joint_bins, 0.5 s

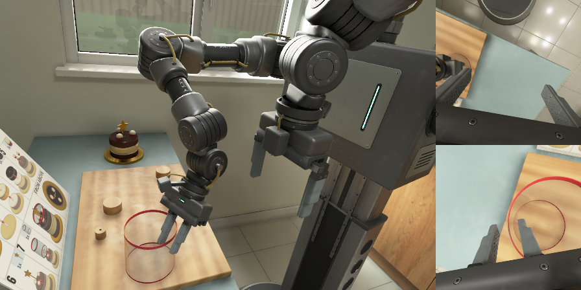R joints 91 10 -121 113 -54 -40 -12, 505 -61 135, 47 16 -87, 33 -94 0, 30. L joints 141 7 -128 130 -37 23 -154, 381 100 362, 0 0 -100, 0 100 0, 110. Torso joints 833. Base. Camera 695 352 615, -52 -74 -43, -84 52 12

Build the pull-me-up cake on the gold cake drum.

128 128 128 128 128 128 128 1 128 128 128 128 128 128 128 255 128 128 128 128
